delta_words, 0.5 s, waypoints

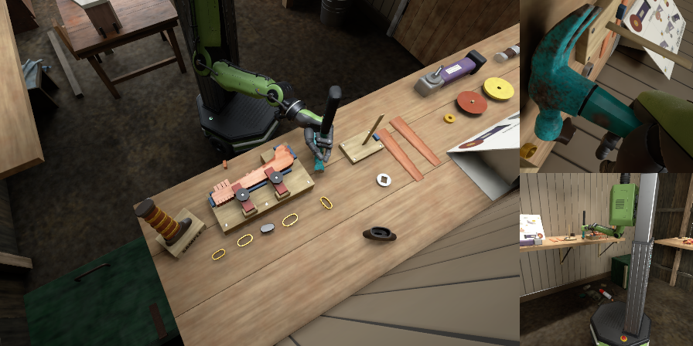R 169 694 380, 6 19 -98, 100 3 7, 0, tips 11 45 121, 20 59 126, 7 40 66, -9 39 59. Base. Camera 1623, -1 90 43, 100 1 0

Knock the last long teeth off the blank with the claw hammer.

R right 1 down 23 away 3 tipnear 1 ccw 2 tipleft 1 open 1t504527485i503472485m500503500r499502499 B500500500
